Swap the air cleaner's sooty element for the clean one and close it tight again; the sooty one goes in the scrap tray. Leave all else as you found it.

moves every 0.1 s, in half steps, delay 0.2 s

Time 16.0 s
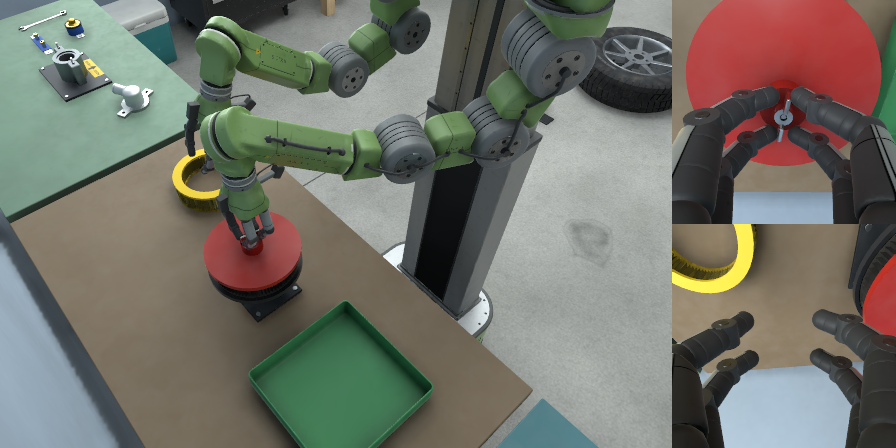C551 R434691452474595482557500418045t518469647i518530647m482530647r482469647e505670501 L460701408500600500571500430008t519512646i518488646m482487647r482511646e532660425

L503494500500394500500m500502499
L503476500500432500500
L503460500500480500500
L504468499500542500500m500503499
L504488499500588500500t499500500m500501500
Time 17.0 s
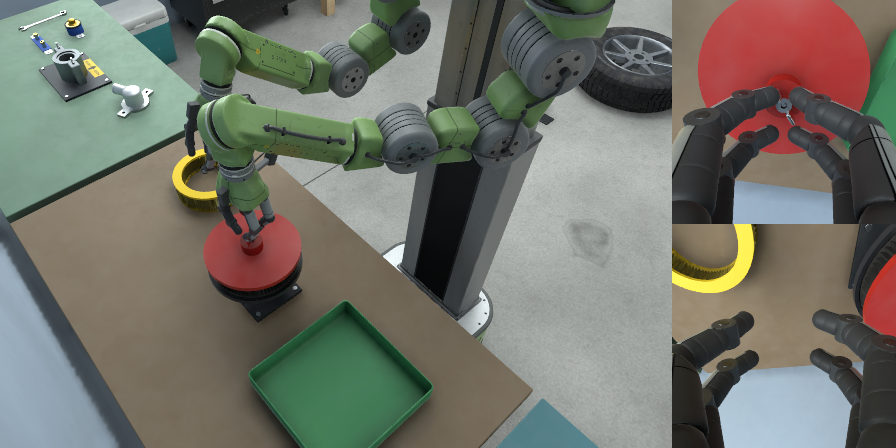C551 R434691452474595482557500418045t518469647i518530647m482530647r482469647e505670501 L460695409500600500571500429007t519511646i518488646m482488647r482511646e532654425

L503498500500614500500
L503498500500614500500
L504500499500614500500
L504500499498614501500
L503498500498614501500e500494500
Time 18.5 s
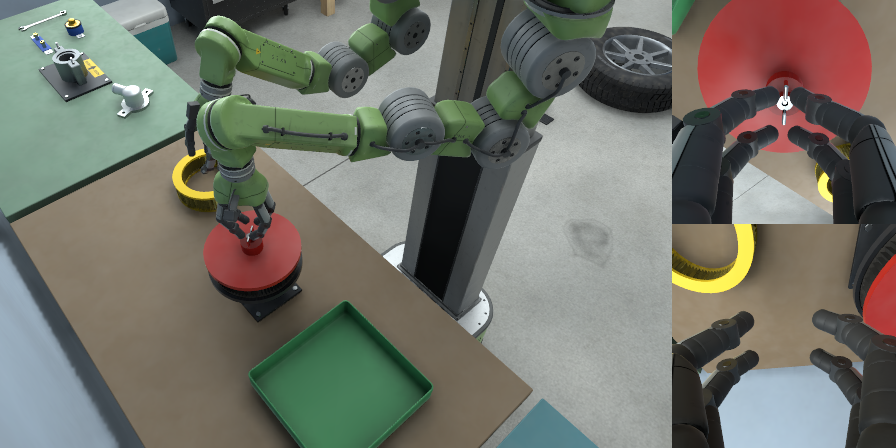C551 R434691452474595482557500418045t518469647i518530647m482530647r482469647e505670501 L460695409500600500401500511007t518512647i518488646m482488646r482511646e534646426

L504532499500454500500
L503510500498414501500
L503500500500392500500
L504498499501386502500
L504498499501384502500
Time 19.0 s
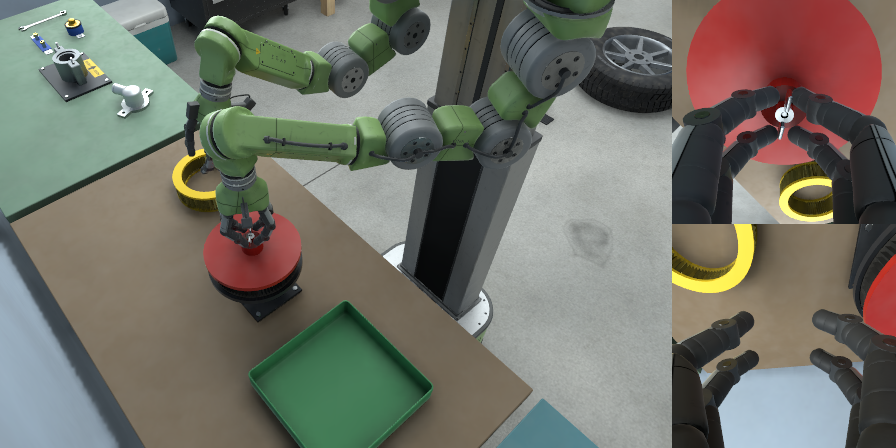C551 R434691452474595482557500418045t518469647i518530647m482530647r482469647e505670501 L460700409500600500404500470008t518513647i518488646m482487646r482511646e534652426

L504500499500386500500m500501500
L503500500502386499500
L504498502502386499500t501498499
L504498502500386500500
L503498500500386500500t501497499e497510500
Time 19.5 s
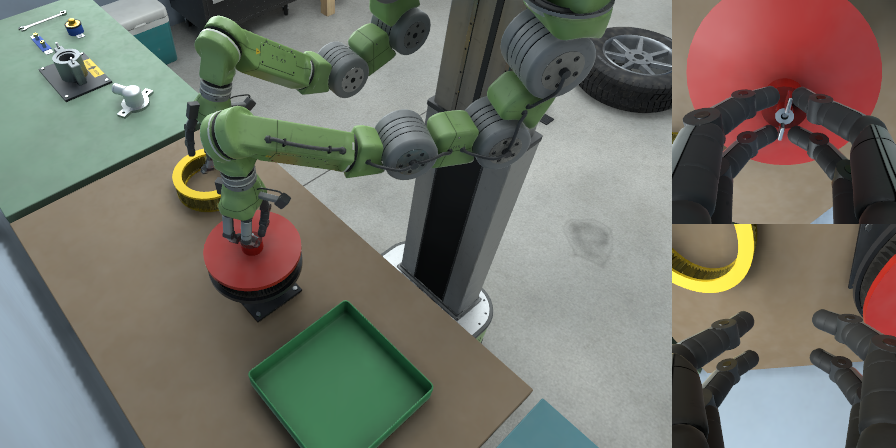C551 R434691452474595482557500418045t518469647i518530647m482530647r482469647e505670501 L460700408500600500477500403009t518513647i518488646m482487647r482511646e533658426

L503498500501386502500
L503498500501388502500e498504497
L503498500500386500500e497498500
Re499500498 L503498500500386500500e499492498
L503498500500386500500t500498500e498498497
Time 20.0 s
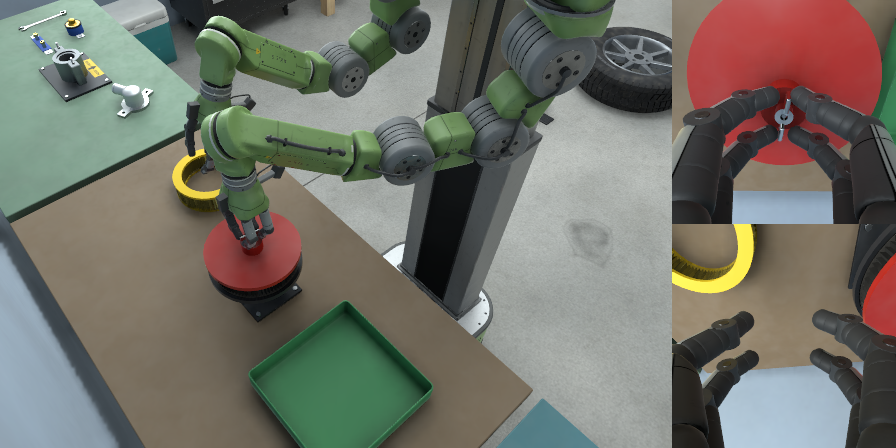C551 R434691452474595482557500418045t518469647i518530647m482530647r482469647e505670501 L460700408499600500571500430008t519512647i518488646m482487647r482511646e532661425

L503494500501394502500t499498500e499496498
L503478500501432502500
L504460499500480500500
L504468499500540500500
L503486500500588500500t500500499
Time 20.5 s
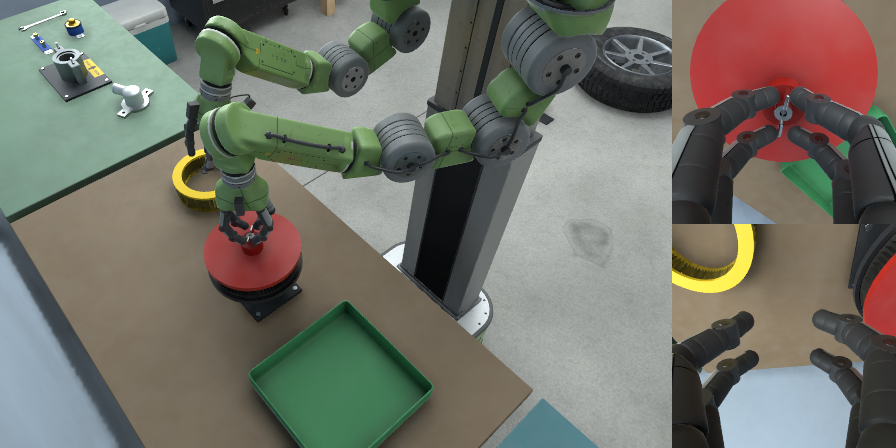C551 R434691452474595482557500418045t518469647i518530647m482530647r482469647e505670501 L460698409499600500600501504007t518512647i518488646m482487647r482511646e532659425

L503498500500610500500t500501500
L503498500500614500500t500502500
L503498500500614500500
L503500500498614501500
L503500500498614501500
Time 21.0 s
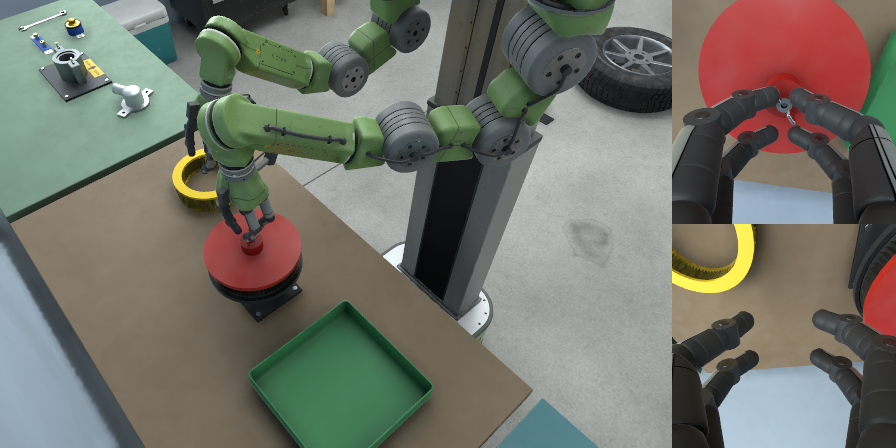C551 R434691452474595482557500418045t518469647i518530647m482530647r482469647e505670501 L460695409500600500571500429007t518511646i518488646m482488647r482511646e533653426

L506498501500614500500
L503496500500612500500
L502498499498612501500
L503498500498614501500e500496500
L506500501500614500500
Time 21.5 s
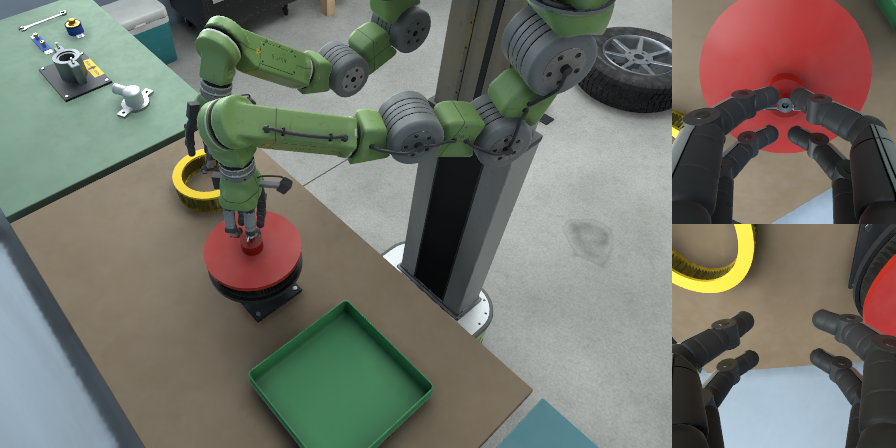C551 R434691452474595482557500418045t518469647i518530647m482530647r482469647e505670501 L460695409500600500476500403008t518512646i518488646m482488647r482511646e534648426

L503500500500614500500e497500500
L502498499498614501500e497500500
L503498500498614501500e497502500
L503498500498606501500
L503500500500568500500
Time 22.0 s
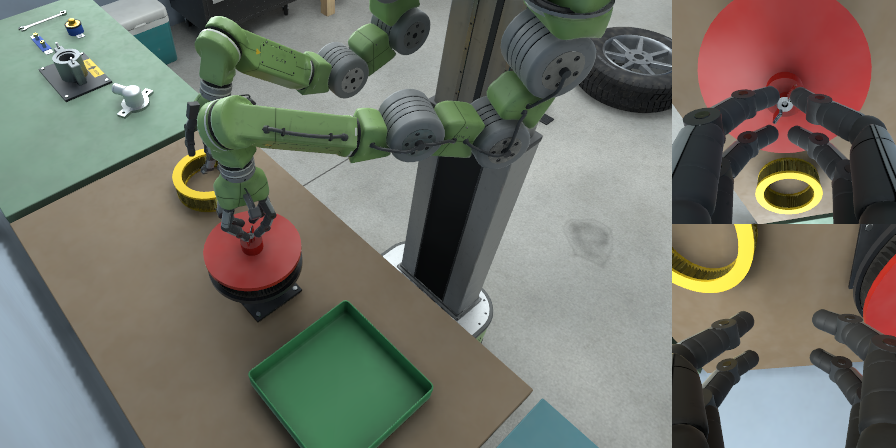C551 R434691452474595482557500418045t518469647i518530647m482530647r482469647e505671501 L460695408499600500404499471008t518512646i518488646m482488647r482511646e534647426

L504498499500526500500
L504498499
hold
L503502500
L503520500
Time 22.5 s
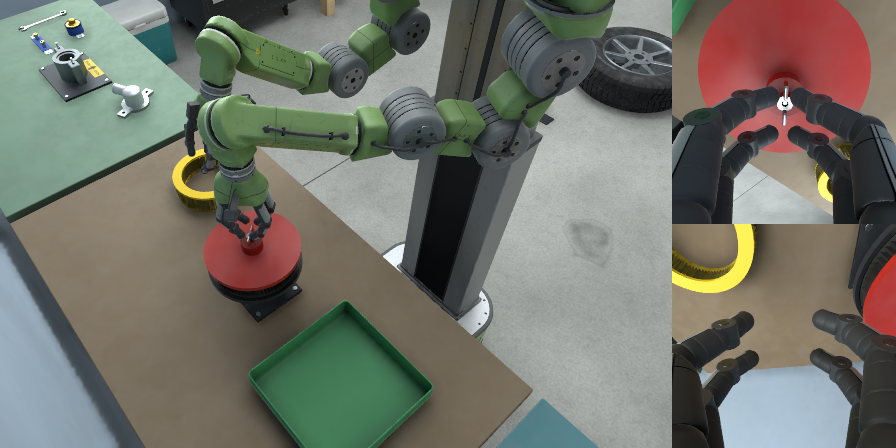C551 R434691452474595482557500418045t518469647i518530647m482530647r482469647e505670501 L460695408499600500401499511008t518512646i518488646m482488647r482511646e535646426

L503536500500492500500
L503528500500454500500
L503510500500414500500
L503500500500392500500
L504500499500386500500
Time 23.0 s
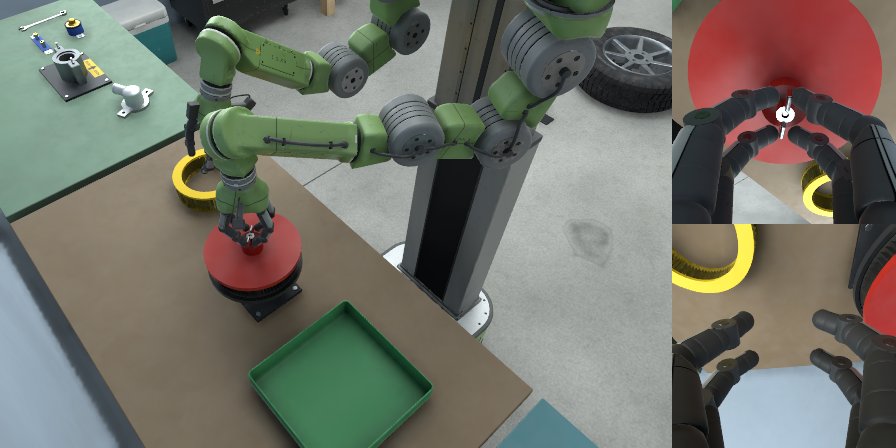C551 R434691452474595482557500418045t518469647i518530647m482530647r482469647e505670501 L460700409500600500401500489008t518513647i518488646m482488647r482511646e535650426

L503498500501386502500
L503498500501386502500t501498500
L504498499500386500500
L504498499500386500500t501497499
L503498500500386500500
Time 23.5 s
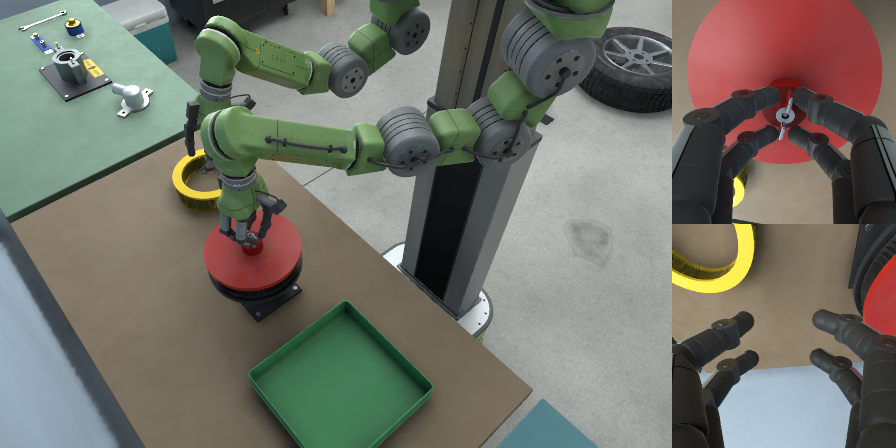C551 R434691452474595482557500418045t518469647i518530647m482530647r482469647e505670501 L460700409499600500457500410009t518513647i518488646m482488647r482511646e534656426

L503498500502386499500t500497499e494510499
L504498502503386500500e497502500
L503498500501386502500
L503498500500386500500e496504498
L503498500500386500500e496498498
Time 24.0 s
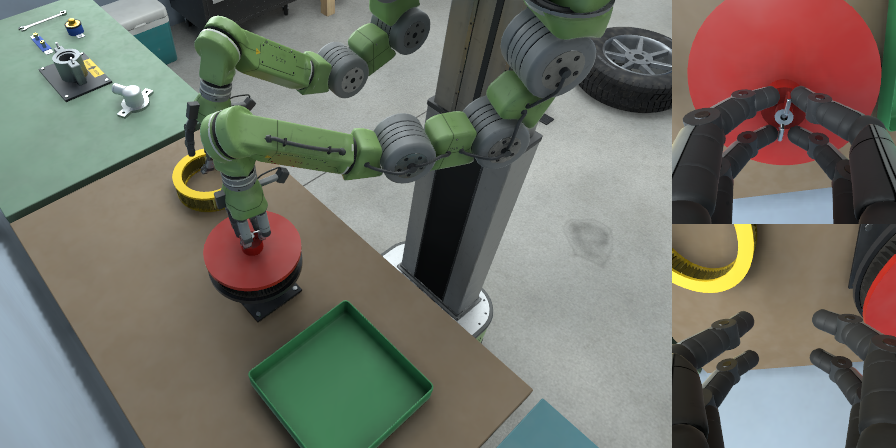C551 R434691452474595482557500418045t518469647i518530647m482530647r482469647e505670501 L460700409499600500556500417008t519512647i518488646m482488647r482511646e532660425

L503500500500386500500e498496497
L503496500500394500500
L503476500501432502500
L503460500501480502500t499499499m500502499
L504468499500542500500
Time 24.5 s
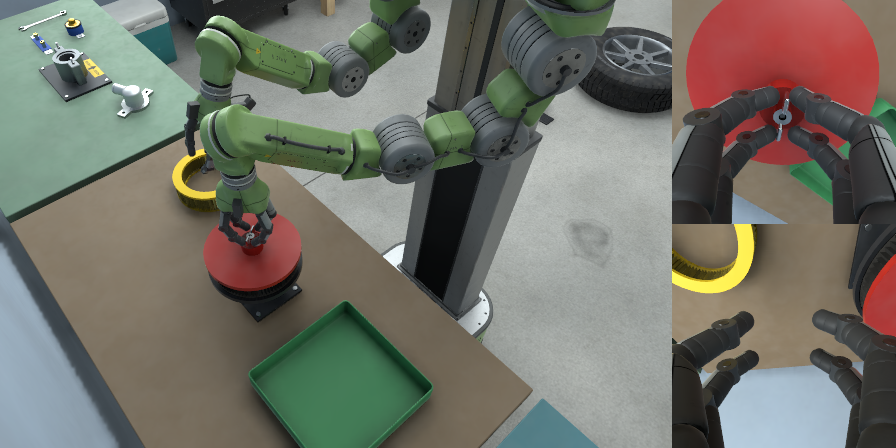C551 R434691452474595482557500418045t518469647i518530647m482530647r482469647e505670501 L460700409500600500600500500007t519511647i518488646m482487647r482511646e532661425

L504486499500588500500m500501500
L503498500500610500500t500501500
L503498500500612500500
L503498500498614501500t501501501
L503498500498614501500
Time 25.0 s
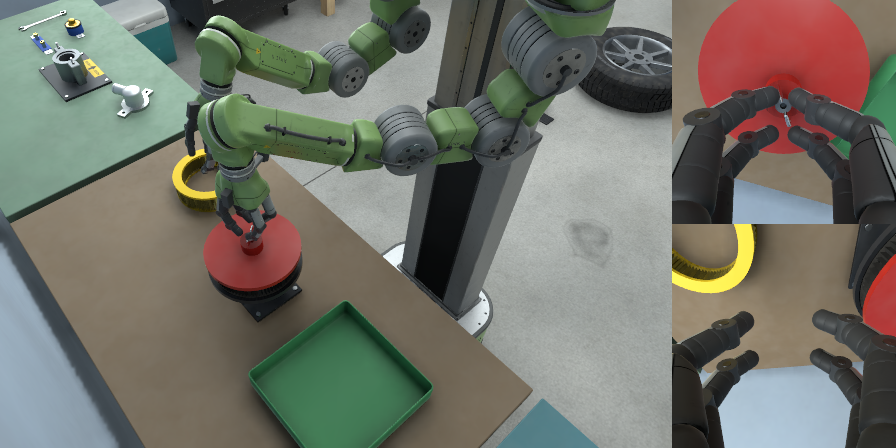C551 R434691452474595482557500418045t518469647i518530647m482530647r482469647e505670501 L460695409500600500584501445007t518511646i518488646m482488647r482511646e532655425

L503500500498614501500
L503498500500614500500
L504498499499614498500
L502498499498614501500
L503500500498614501500
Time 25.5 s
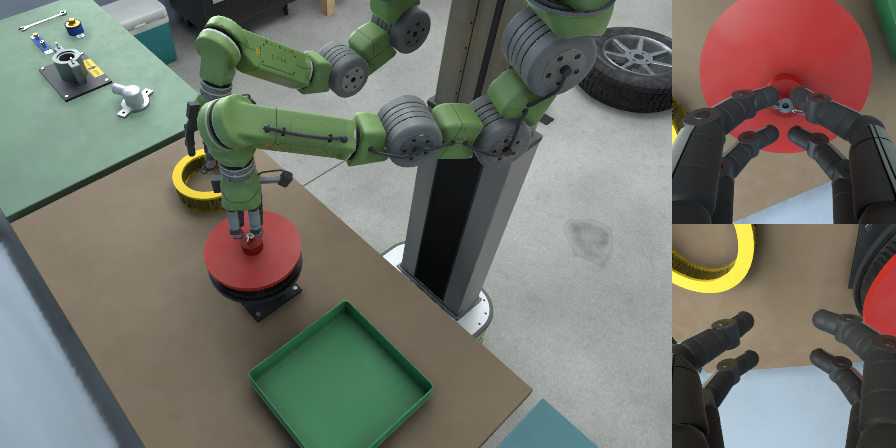C551 R434691452474595482557500418045t518469647i518530647m482530647r482469647e505670501 L460695409500600500496500400007t519512647i518488646m482488647r482511646e534650426

L503498500500614500500e500494500
L503498500500614500500e496504498
L503498500500614500500
L504498499498612501500e500496500
L503498500498606501500e500500500
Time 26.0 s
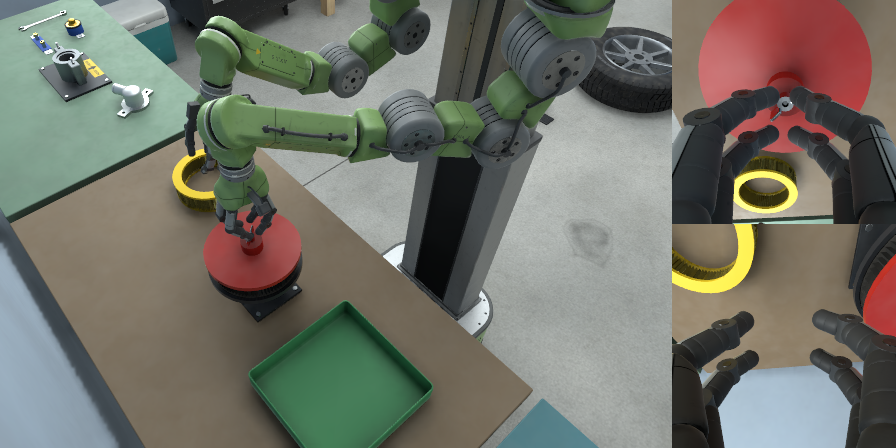C551 R434691452474595482557500418045t518469647i518530647m482530647r482469647e505671501 L460695409500600500412500452007t519512647i518488646m482488647r482511646e534647426

L503498500500568500500
L503498500500526500500
hold
hold
L503520500
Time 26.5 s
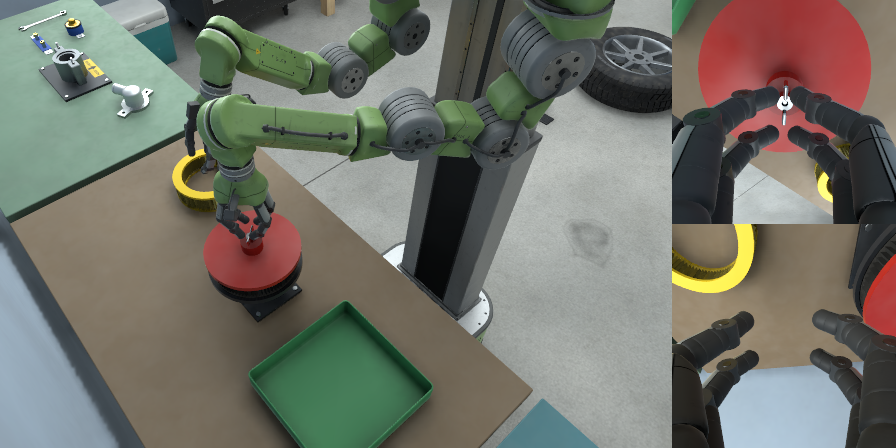C551 R434691452474595482557500418045t518469647i518530647m482530647r482469647e505671501 L460695409500600500401500511007t519512647i518488646m482488647r482511646e534646426

L503538500500492500500
L504530499500454500500
L503510500500414500500
L504500499500392500500
L503498500501386502500
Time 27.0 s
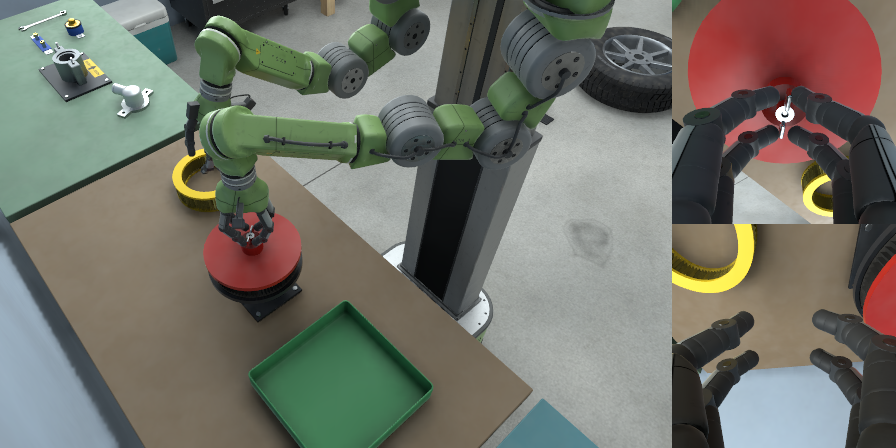C551 R434691452474595482557500418045t518469647i518530647m482530647r482469647e505671501 L460700409500600500401500489008t519513647i518488646m482488647r482511646e534650426

L504500499501386502500t499499499
L504500499500386500500
L503498500502386499500
L503498500500386500500t500498499
L503498500500386500500
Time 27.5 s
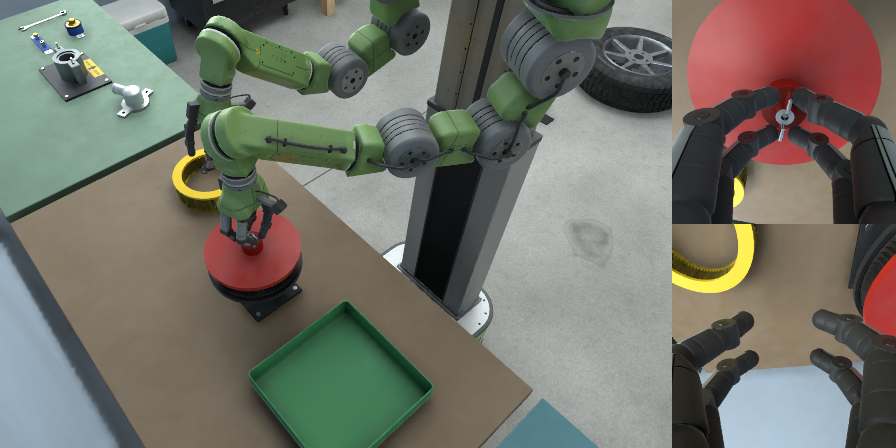C551 R434691452474595482557500418045t518469647i518530647m482530647r482469647e505671501 L460700408500600500457500410009t518513647i518488646m482488647r482511646e533657426

L504498502500386500500t501497499e497508500
L503498500501386502500
L503498500501386502500e498502497
L503498500502386499500e496496498
Re499500498 L503498500502386499500e499492498
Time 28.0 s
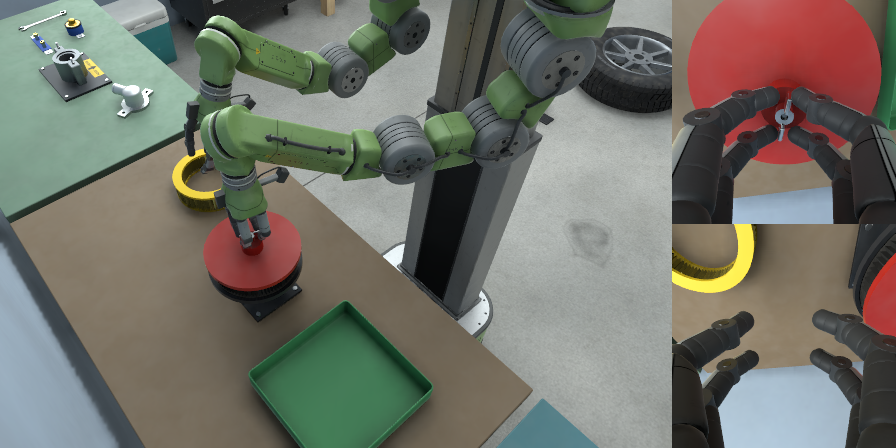C551 R434691452474595482557500418045t518469647i518530647m482530647r482469647e505670501 L460700409499600500556500417008t519512646i518488646m482488647r482511646e532661426

Re499504498 L503500500500386500500m500501499e500496500
L503496500500394500500t500498500
L504476502500432500500
L503460500501480502500
L504466499500542503500m500502499
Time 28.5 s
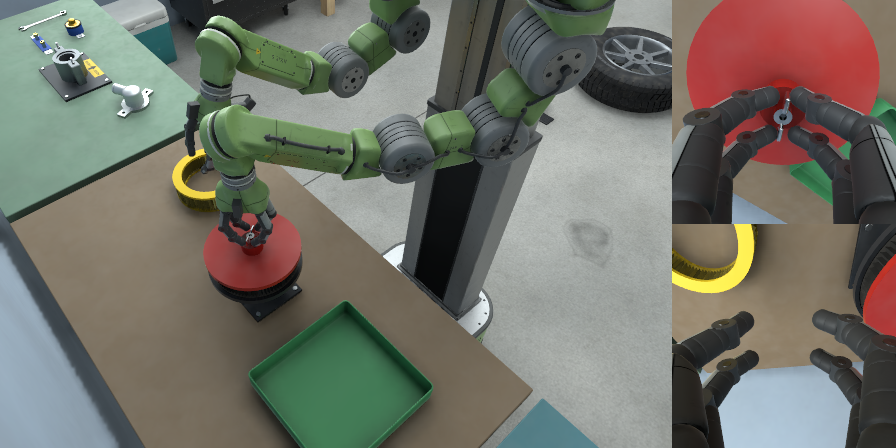C551 R434691452474595482557500418045t518469647i518530647m482530647r482469647e505670501 L460700409500600500600500500007t519512647i518488646m482487647r482511646e532660425

L504486499500588500500t499500500m500501500
L503498500499610498500t500501500
L503498500500614500500
L503500500500614500500t500501500
L503498500498614501500
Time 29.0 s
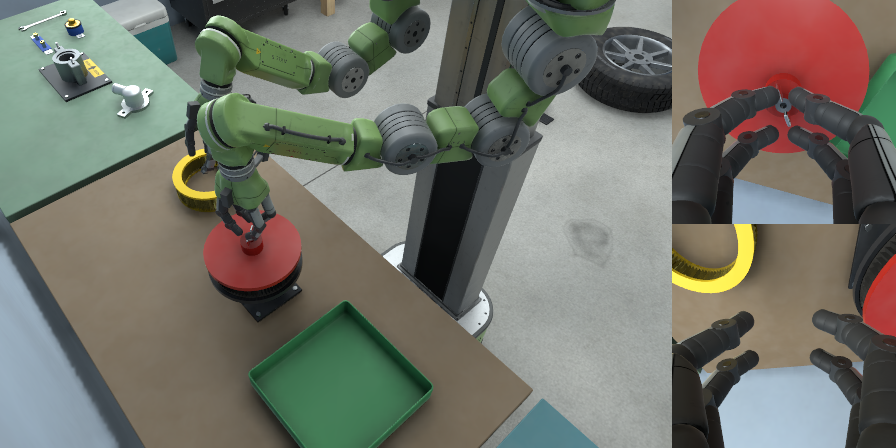C551 R434691452474595482557500418045t518469647i518530647m482530647r482469647e505670501 L460694409500600500584500445007t518511647i518488646m482488646r482511646e532655425

L503498500498612501500
L504498499500614500500
L504498499500614500500
L503498500500614500500
L503500500498614501500e500490500
